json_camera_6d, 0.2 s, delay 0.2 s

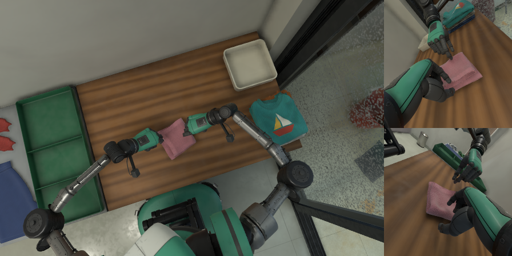R 1 21 1129, -23 24 94, -93 24 -29, 33, tips 15 13 125, 15 80 125, 7 43 75, -10 41 66, -21 39 59. L -146 67 1098, 18 14 97, -83 56 7, 5, tips 15 -32 125, 16 -61 125, 6 -43 75, -10 -40 66, -21 -39 60. Base. Camera 1164, 0 -17 -99
{"right": {"position": [0.001, 0.021, 1.129], "rotation": [0.300, 0.938, -0.171, -0.927, 0.244, -0.286], "gripper": 0.033, "thumb": [0.015, 0.013, 0.125], "index": [0.015, 0.080, 0.125], "middle": [0.007, 0.043, 0.075], "ring": [-0.010, 0.041, 0.066], "little": [-0.021, 0.039, 0.059]}, "left": {"position": [-0.146, 0.067, 1.098], "rotation": [0.535, 0.816, -0.219, -0.825, 0.560, 0.069], "gripper": 0.005, "thumb": [0.015, -0.032, 0.125], "index": [0.016, -0.061, 0.125], "middle": [0.006, -0.043, 0.075], "ring": [-0.010, -0.040, 0.066], "little": [-0.021, -0.039, 0.060]}, "base": [0.000, 0.000, 0.000]}

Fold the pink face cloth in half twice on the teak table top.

{"right": {"position": [0.006, 0.026, 1.126], "rotation": [0.333, 0.941, -0.064, -0.916, 0.306, -0.260], "gripper": 0.033, "thumb": [0.015, 0.013, 0.125], "index": [0.015, 0.080, 0.125], "middle": [0.007, 0.043, 0.075], "ring": [-0.010, 0.041, 0.065], "little": [-0.021, 0.039, 0.059]}, "left": {"position": [-0.132, 0.062, 1.100], "rotation": [0.540, 0.819, -0.195, -0.825, 0.561, 0.067], "gripper": 0.025, "thumb": [0.015, -0.018, 0.125], "index": [0.015, -0.075, 0.125], "middle": [0.006, -0.043, 0.075], "ring": [-0.010, -0.040, 0.066], "little": [-0.021, -0.038, 0.059]}, "base": [0.000, 0.000, 0.000]}
